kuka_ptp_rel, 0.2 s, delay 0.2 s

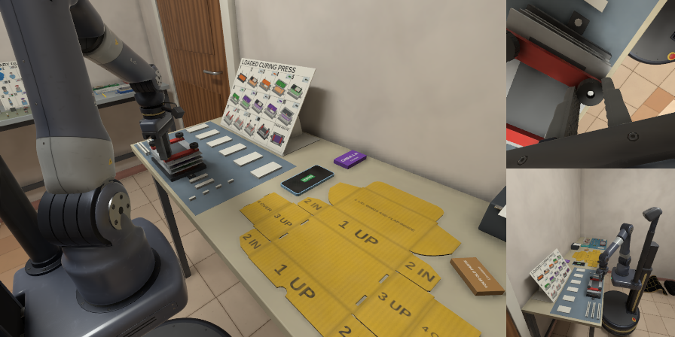R joints -51 20 102 0 58 93, 288 284 84, 0 0 -100, -67 -74 0, 28. Torso joints 456. Base. Camera 94 -477 445, 48 71 -51, 80 -59 -7

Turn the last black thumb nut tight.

PTP_REL {A1 0.06, A2 -0.09, A3 0.10, A4 -0.02, A5 -0.06, A6 25.13}
GRIP(0.0)
